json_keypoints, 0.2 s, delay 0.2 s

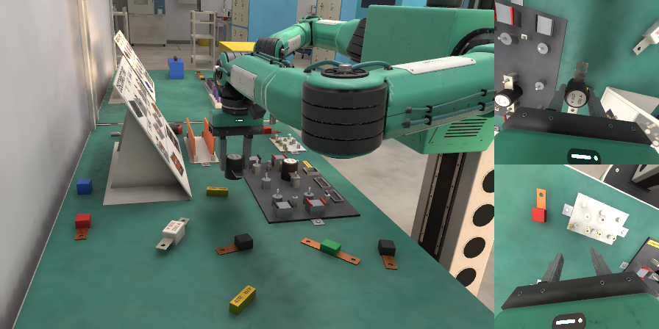R 334 -369 883, -1 1 -100, -50 86 1, 54. L 512 5 888, 1 1 -100, 100 6 1, 41. Base. Camera 693 830 1229, -23 -90 -38, -97 23 4
{"right": {"points": [334.7, -370.0, 1002.6, 352.8, -400.8, 882.2, 315.4, -336.6, 883.1]}, "left": {"points": [510.2, 4.5, 1007.6, 542.1, 7.2, 888.0, 481.1, 3.3, 887.3]}, "base": [0.0, 0.0, 0.000]}

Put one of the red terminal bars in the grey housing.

{"right": {"points": [300.4, -457.9, 985.4, 306.5, -494.4, 865.4, 291.3, -421.7, 865.5]}, "left": {"points": [432.1, -62.2, 1003.8, 458.2, -61.6, 883.9, 407.0, -61.5, 883.7]}, "base": [0.2, -0.1, 0.000]}
